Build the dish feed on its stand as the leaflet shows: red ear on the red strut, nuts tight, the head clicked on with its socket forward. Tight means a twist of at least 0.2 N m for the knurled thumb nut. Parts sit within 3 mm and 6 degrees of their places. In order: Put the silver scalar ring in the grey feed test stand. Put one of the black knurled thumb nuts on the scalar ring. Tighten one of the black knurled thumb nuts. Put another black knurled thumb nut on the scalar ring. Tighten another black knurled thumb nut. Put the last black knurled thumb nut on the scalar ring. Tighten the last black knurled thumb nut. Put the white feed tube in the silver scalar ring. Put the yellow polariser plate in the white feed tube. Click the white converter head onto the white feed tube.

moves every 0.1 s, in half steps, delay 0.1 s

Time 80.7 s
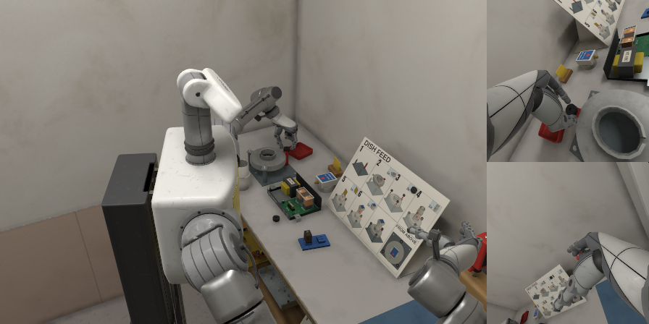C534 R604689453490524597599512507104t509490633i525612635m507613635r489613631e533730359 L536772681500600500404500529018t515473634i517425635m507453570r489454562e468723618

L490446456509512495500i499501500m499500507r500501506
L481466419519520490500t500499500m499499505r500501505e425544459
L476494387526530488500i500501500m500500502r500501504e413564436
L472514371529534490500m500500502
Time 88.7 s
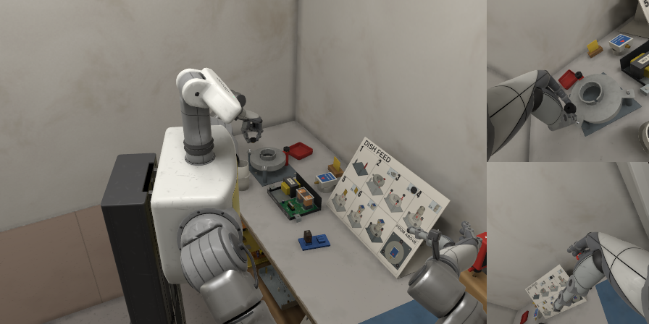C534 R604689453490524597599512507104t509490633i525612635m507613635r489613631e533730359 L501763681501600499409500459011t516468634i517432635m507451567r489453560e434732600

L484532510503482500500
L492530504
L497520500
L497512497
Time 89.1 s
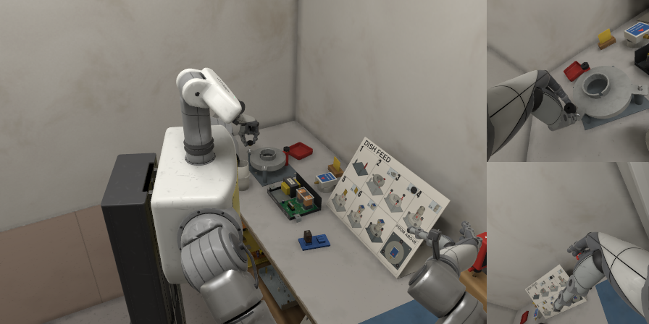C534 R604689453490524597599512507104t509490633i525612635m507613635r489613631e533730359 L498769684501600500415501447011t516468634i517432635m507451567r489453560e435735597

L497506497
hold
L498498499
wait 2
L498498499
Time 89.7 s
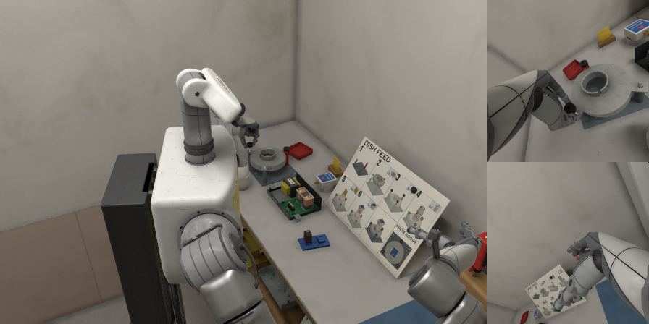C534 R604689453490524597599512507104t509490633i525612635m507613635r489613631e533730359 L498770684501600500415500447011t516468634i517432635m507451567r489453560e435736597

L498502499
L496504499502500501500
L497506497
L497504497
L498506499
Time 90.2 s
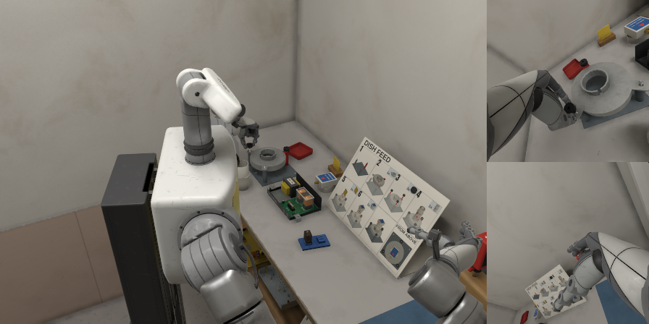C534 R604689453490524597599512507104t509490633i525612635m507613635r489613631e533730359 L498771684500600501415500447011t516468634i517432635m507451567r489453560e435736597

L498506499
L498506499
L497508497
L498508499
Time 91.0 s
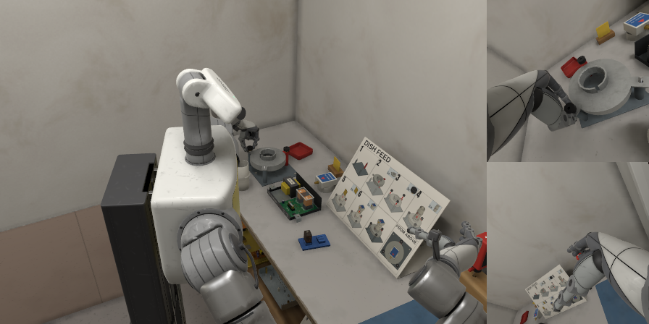C534 R604689453490523597599512507104t509490633i525612635m507613635r489613631e533730359 L498775684500600501415500447011t515469634i517432635m507451567r489453560e436737596

hold
hold
hold
hold
L497498497500516500500
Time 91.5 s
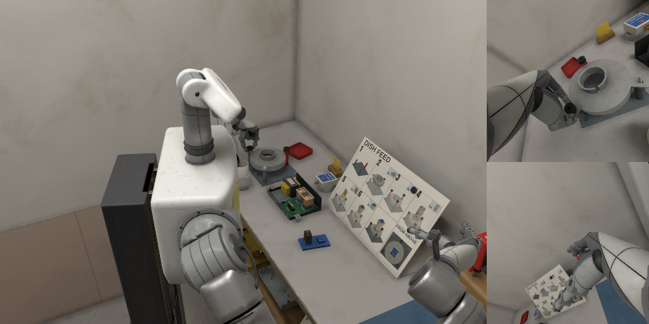C534 R604689453490524597599512507104t509490633i525612635m507613635r489613631e533730359 L498774684500600501415500447011t515469634i517432635m507451567r489453560e436737596

L497498497500534500500
L497500497497560500500
L497500497497580500500e516442560
L497498497500592500500
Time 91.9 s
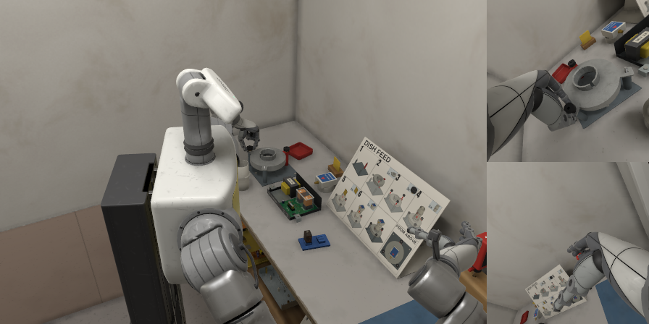C534 R604689453490523597599512507104t509490633i525612635m507613635r489613631e533730359 L498775684500600500403500474011t515468634i517432635m507451567r489453560e435732600

L497498497500596500500
L497498497499596502500
L496498499497590500500t503487497i501512496
L496498499497566500500t501496499i500504499
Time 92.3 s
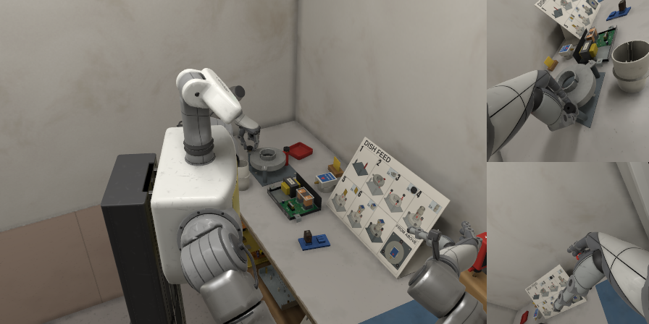C534 R604689453490524597599512507104t509490633i525612635m507613635r489613631e533730359 L498775683500600501408499539011t516468633i517432635m507451567r489453560e444719614

L497498497499538502500t500501500i501500500
L497498497500518500500i501500500
L497498497500502500500t500501500
L498500499499462502500t500501500i500500499
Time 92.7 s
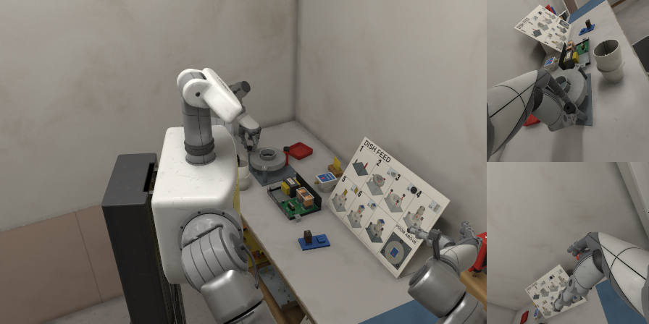C534 R604689453490524597599512507104t509490633i525612635m507613635r489613631e533730359 L497775684501600500421500561013t515469634i517429636m507451567r489453560e454713621

L498498499499418502500t500503500i500498500
L495496496500394500500t499506500i499494500m500501504r500501503
L495496496501388498500t499505500i499494500m500501506r500501506e419578416
L498496496503386497500t500502501i500497500m500500506r500501506
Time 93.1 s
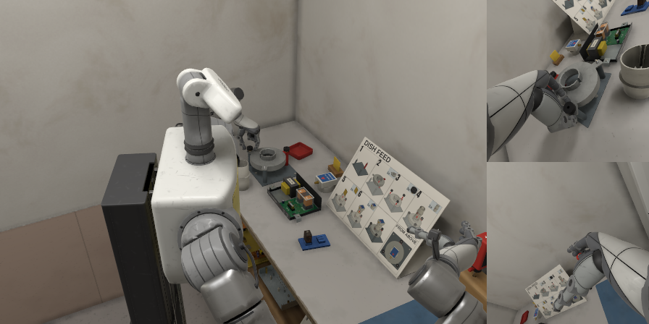C534 R604689454490524597599512507104t509490633i525612635m507613635r489613631e533730359 L497775684499600499402499519017t515472634i517427636m507452568r489454561e441721612

L501498498504386498500m499500507r500501506
L501498498503386500500i500501500m499500506r500501505e501580423
L501498498503388500500m500501504r500502504
L501498498503388500500m500500502e570584441
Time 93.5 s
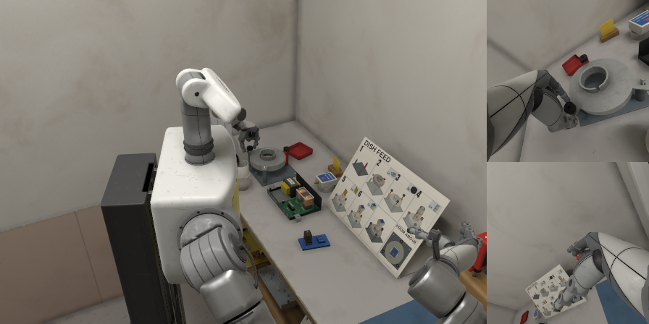C534 R604689453490524597599512507104t509490633i525612635m507613635r489613631e533730359 L497775684499600499424499435020t514475634i517423636m506453578r489456569e434736596

L501498498503388500500m500500502
L501498498503386500500r500500501
L501496498503386503500
L500498497502388504500
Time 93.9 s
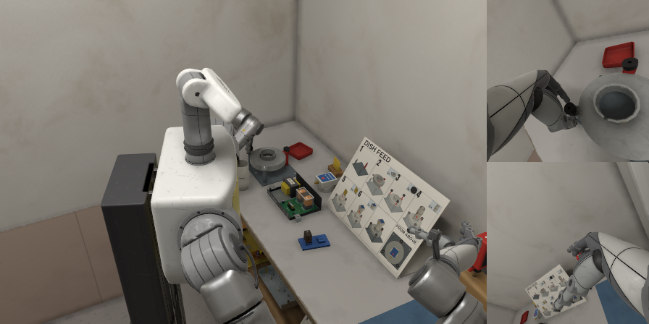C534 R604689453490524597599512507104t509490633i525612635m507613635r489613631e533730359 L497775684501600499484499401020t514474635i516424636m507453580r489457571e451751587

L500498497499388504500
L500498497499386504500
L500496500500386503500t501497500i500502500e620470537
L500498500500388503500t501494500i500505500
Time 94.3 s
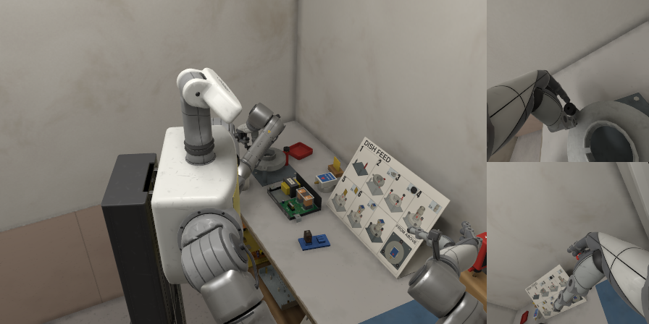C534 R604689453490524597599512507104t509490633i525612635m507613635r489613631e533730359 L497775684502600499559499419020t514474635i516424636m507453580r489457572e477754588

L498494499499388504500t501494500i500505500
L497494497499386504500t501495500i500506500e629420554
L498494499499394504500t500500499i500506500e622404553
L503498497497438503500t500500499i500506500
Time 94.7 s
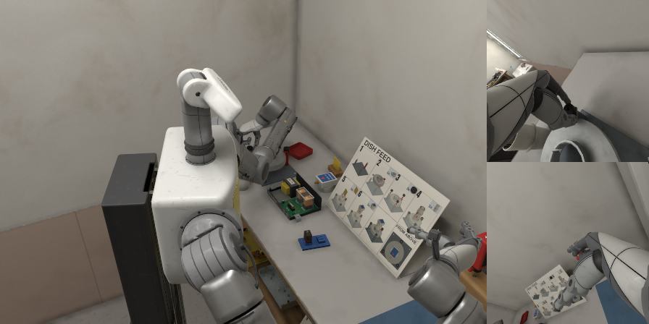C534 R604689453490524597599512507104t509490633i525612635m507613635r489613631e533730359 L497775684501600500600499496013t515471635i517429636m507453580r489457572e500742597

L501498496499484502500t501496499i500502499
L497498495500512503500t501490498i501509497m500500499r500500499
L498496496502528501500t502484496i502514495m500500496r500500497
L500498497500558500500t502480495i503517495
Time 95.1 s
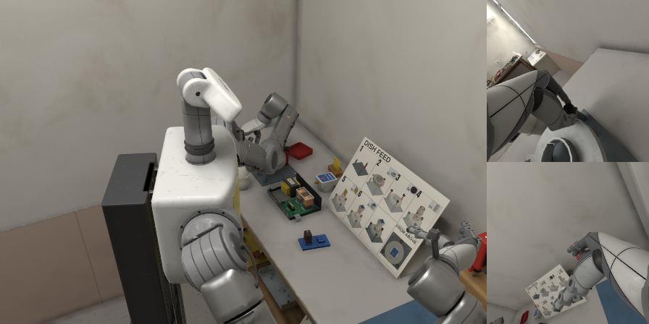C534 R604689454490524597599511507104t509490633i525612635m507613635r489613631e533730359 L497775684500600500600500509012t515470634i517431635m507453580r489457571e508736601

L500498497500588500500t502481495m500500497r500500497
L498496496500604500500t501483495i502517494m500500497r500500497
L497498495500606500500t501483495m500500497r500500497
L495498496500606500500t501483495i502518494m500500497r500500497
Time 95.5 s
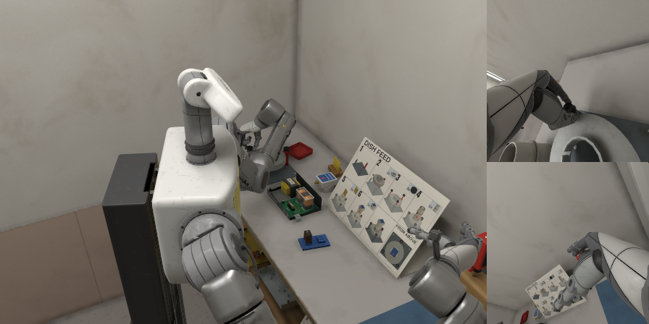C534 R604689453490524597599512507104t509490633i525612635m507613635r489613631e533730359 L498775684500600500586500449010t516468634i517431635m507453575r489457567e499748591

L495498496501606498500t502483495i503517495m500500497r500499497
L495496496501606498500t502483495m500500497r500499497
L495496496501606498500t501483495m500500497r500499497e391514485
L494498498500606497500t501483495i502517494m500500497r500499497
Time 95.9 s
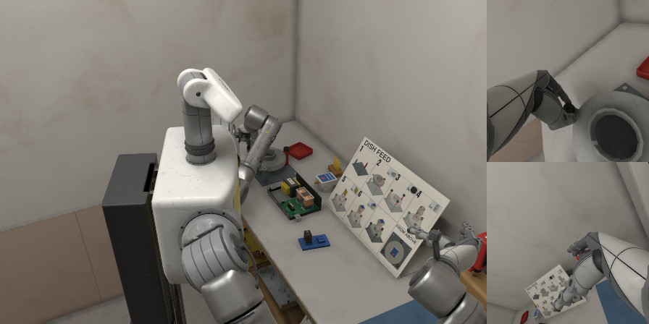C534 R604689453490523597599512507104t509490633i525612635m507613635r489613631e533730359 L498775684499600500528500404010t516468634i517431636m507453571r489456563e481756583

L494498498500606497500t501483495m500499497
L494498498500606497500t501483495r500499499
L494496501500606497500t501483495r500498499
L494496501500606497500t501483495
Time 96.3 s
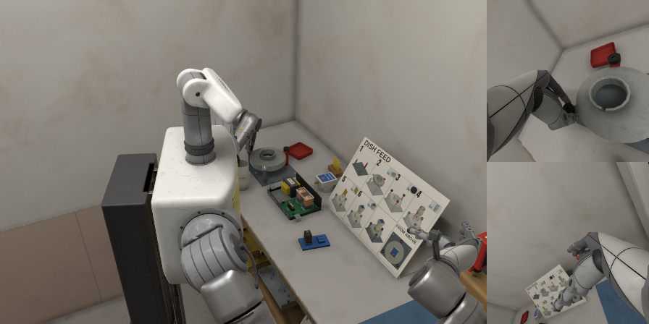C534 R604689453490523597599512507104t509490633i525612635m507613635r489613631e533730359 L498775683499600500464499407010t515468634i517431635m507452568r489455561e458754585

L494498501500606497500t501482495e428432560
L494496501498606496500t501482495
L494496501498606496500t501482495e482422576
L496496502500606497500t501482495
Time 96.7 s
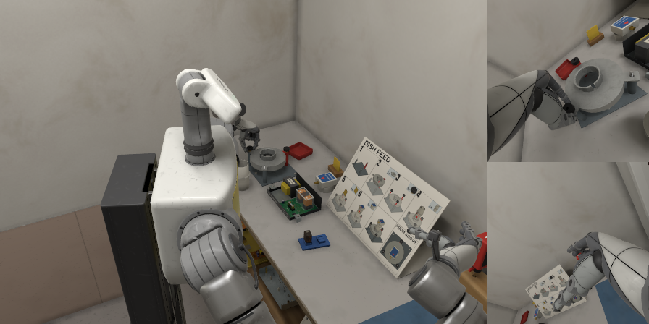C534 R604689453490523597599512507104t509490633i525612635m507613635r489613631e533730359 L498775683499600500406499465010t516468634i516431635m507452568r489453560e442741596

L497496503500606497500t501483495i503517495
L497496503498604499500t501483495
L499496502498600499500t501487496i502513496
L499496502498572499500t500495499i500504499
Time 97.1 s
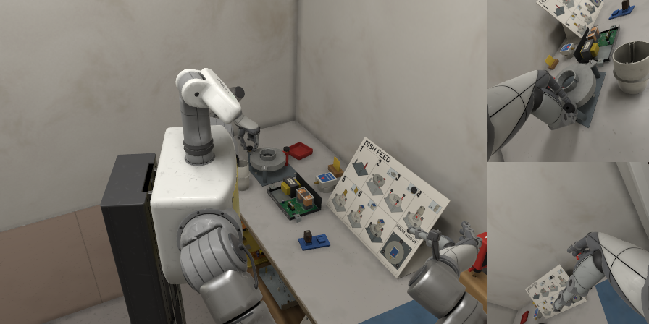C534 R604689453490523597599511507104t509490633i525612635m507613635r489613631e533730359 L497775683500600501407499537010t516468634i517431635m507452568r489453560e447724612

L499496502498540499500t500501500i499500500
L497496500500518500500i499500500
L498496499500510500500t500501500i500500499
L498496499t500501500i500500499
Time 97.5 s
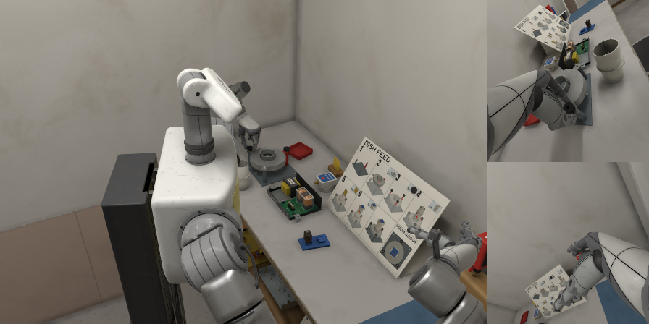C534 R604689453490524597599512507104t509490633i525612635m507613635r489613631e533730359 L497775683500600500421500561013t515469634i516429636m507452568r489453560e456715620

Lt499503500i500498500
Lt499505500i500495500m500501503r500502503
Li500495500m500501506r500501505
Li500497500m500500507r500501506
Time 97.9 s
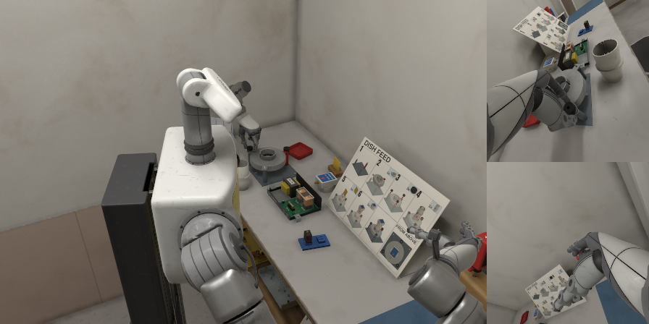C534 R604689453490524597599512507104t509490633i525612635m507613635r489613631e533730359 L497775684500600500422500562018t515473634i516426635m507452569r489454562e457715620

Lm500500507r500501506
Li500501500m500500506r500501505
L498496496m500501504r500502504
Li500501500m500500502r500501503
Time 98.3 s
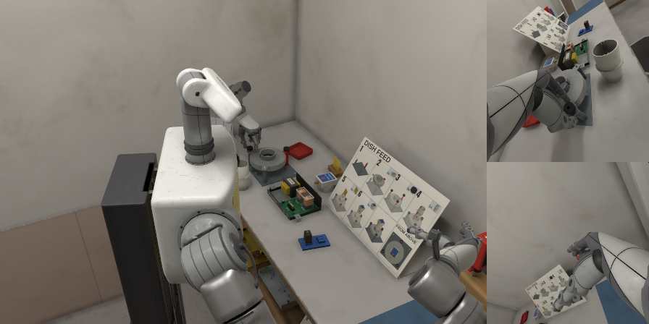C534 R604689453490524597599512507104t509490633i525612635m507613635r489613631e533730359 L497775684500600500422500562020t514475634i516424635m507453578r489455569e457715620

Lm500500502
hold
hold
L498500499500458500500
L498500499500412500500e425572441
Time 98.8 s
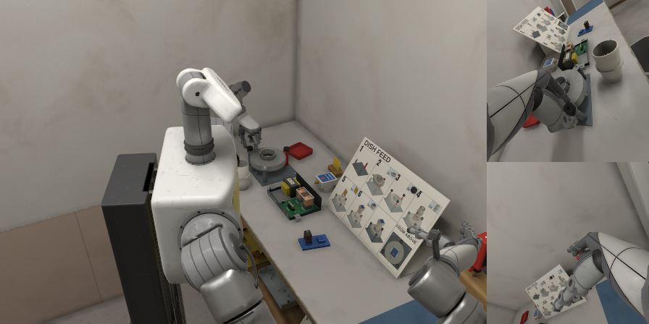C534 R604689453490524597599512507104t509490633i525612635m507613635r489613631e533730359 L498775684500600500421500561020t514475634i516424635m507453580r489456571e457715620

L494498495500388500500
L495494496501386498500
L498496496501388498500e463586413
L501498498501388498500
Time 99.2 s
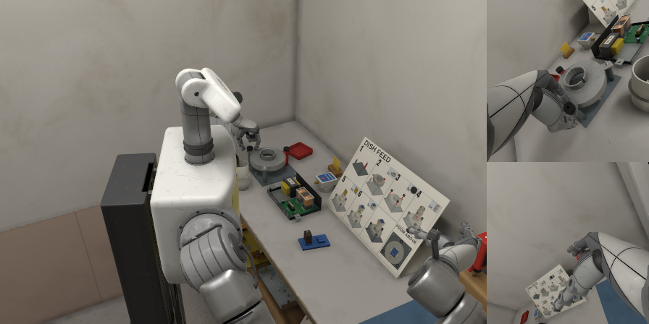C534 R604689453490524597599511507104t509490633i525612635m507613635r489613631e533730359 L497775683499600499401499489020t514475634i516424635m507453580r489456571e442730606

L501500498503388500500e522584420
L501498498503388500500
L501498498503386500500
L501498498503386500500e602562452
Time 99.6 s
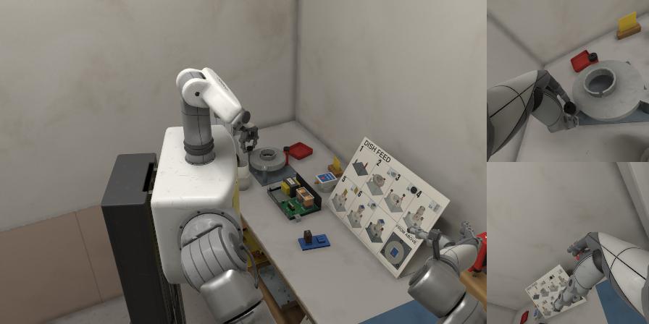C534 R604689453490524597599512507104t509490633i525612635m507613635r489613631e533730359 L497775683500600499438499421020t514475634i516424635m507453580r489456571e445746590

L501498498503388503500
L503498497502388504500
L501498498500386503500
L501498498500386503500
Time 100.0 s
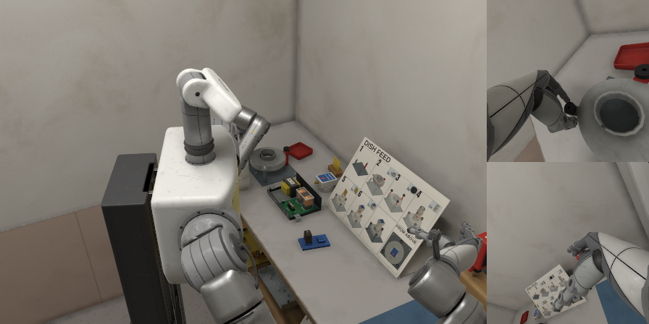C534 R604689453490524597599512507104t509490633i525612635m507613635r489613631e533730359 L497775683501600499503499400020t514475634i516424635m507453580r489456571e466756583

L498496499499388504500
L500496497501388506500t500498500i500501500e609462538
L500496500501388506500t501495500i500504500
L500496500499386504500t501495500
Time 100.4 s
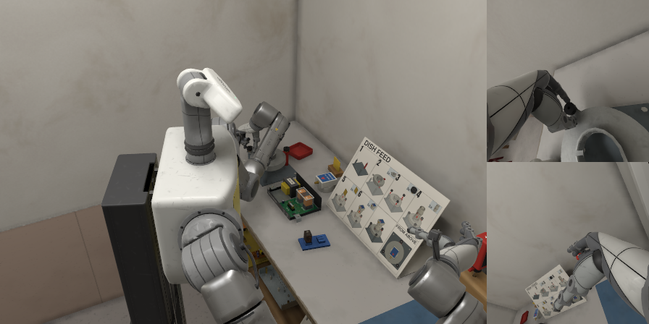C534 R604689453490524597599512507104t509490633i525612635m507613635r489613631e533730359 L497775683501600500580499440019t515474634i516424635m507453580r489456571e490753587

L498494499500386503500t501495500i500505500e603410564
L497496497500396503500t501496500i500505500e596400563
L501496496499438502500t500500499i500505500
L503496497499482502500t500500499i500505500
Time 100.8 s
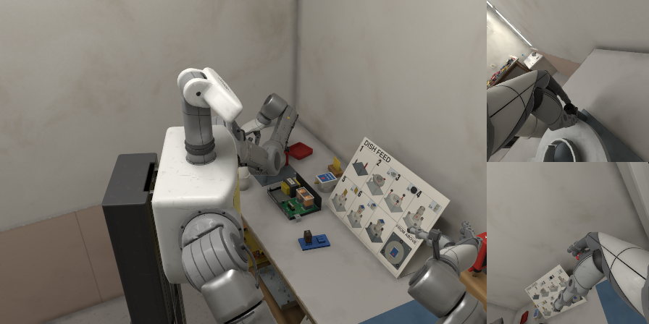C534 R605689453490524597599512507104t509490633i525612635m507613635r489613631e533730359 L497775684501600500599499510013t515471635i517430636m507453580r489456571e510736599

L497496497499512502500t500496499i500504499
L500496497500530500500t501488498i501510497m500500497r500500498
L500498497500560500500t502482496i503515495r500500497
L500498497500586500500t502482495i503517494m500500496r500500497
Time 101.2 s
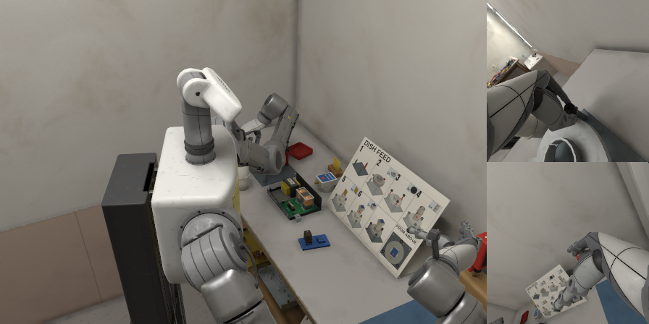C534 R604689453490524597599511507104t509490633i525612635m507613635r489613631e533730359 L497775684500600500600500499011t515469634i516430636m507453579r489456570e511736599

L497498497500602500500t501483495i503518494m500500497r500500497
L497498497501604498500t501484495m500500497r500500497
L497498497501604498500t501483495m500500497r500500497
L497498497501604498500t501483495m500500497r500499497e404548462
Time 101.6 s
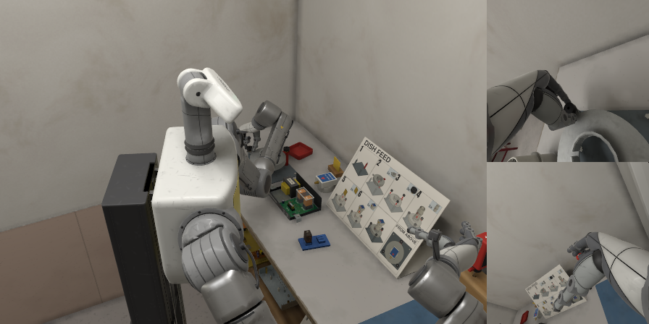C534 R604689453490524597599512507104t509490633i525612635m507613635r489613631e533730359 L497775683500600499575499434010t516468634i517431635m507453575r489456566e501750587

L497498497501606498500t501483495m500500497r500499497e387536477
L497498497501606498500t501483495m500500497r500499497
L497496497500604497500t501483495m500500497r500499497
L497496497500604497500t501483495m500500497
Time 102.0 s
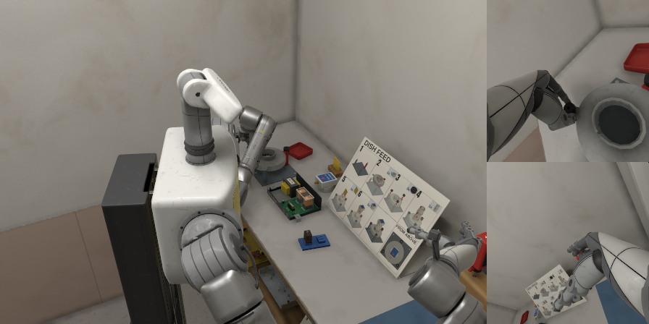C534 R604689453490523597599512507104t509490633i525612635m507613635r489613631e533730359 L497775683499600500518500402010t516468634i517431635m507453572r489455563e480757581

L497498497500606497500t501484495m500499497r500499498
L497498497498606496500t501484495r500499499
L496496499498604496500t501484496
L496496499498604496500t501484496
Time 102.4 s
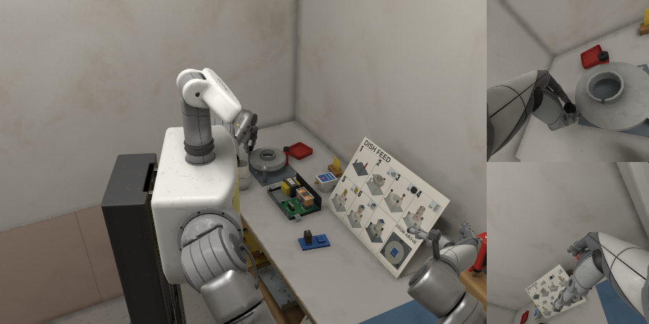C534 R604689453490523597599511507104t509490633i525612635m507613635r489613631e533730359 L497775683498600500439499421010t516468634i516431635m507452568r489454560e458754586

L497496497498604496500t501484496e446428569
L497498497498606496500t501484495
L496498499497606497500t501483495e500418582
L496496499497604497500t501483495
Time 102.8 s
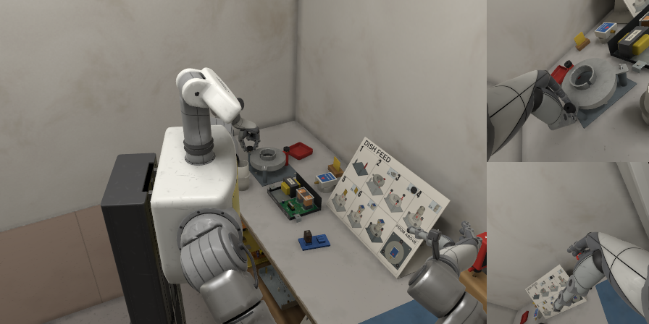C534 R604689453490524597599511507104t509490633i525612635m507613635r489613631e533730359 L497775683499600502401499484010t516468634i516431635m507452568r489454560e446740599

L497496497496604499500t501484495i503517495
L497496497496598499500t501488496i502513496
L497496497498570499500t500496499i500504499
L497496497500540500500t500499500i500499500
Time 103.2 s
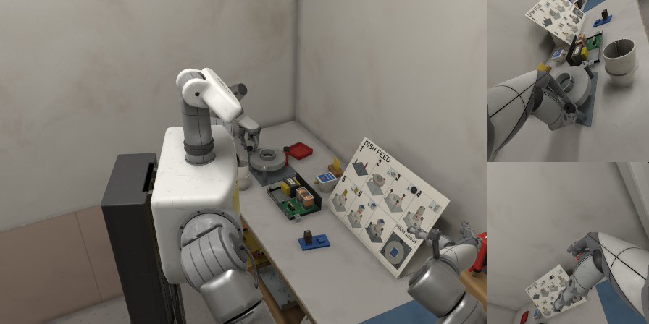C534 R604689454490524597599512507104t509490633i525612635m507613635r489613631e533730359 L497775683500600500414500552011t515468634i517431635m507452568r489454560e453722615

L497496497500518500500t500501500i500499500
L498496499499502502500
L498498499499460502500t500501500i500500499
L498498499500416500500t499502500i500498500
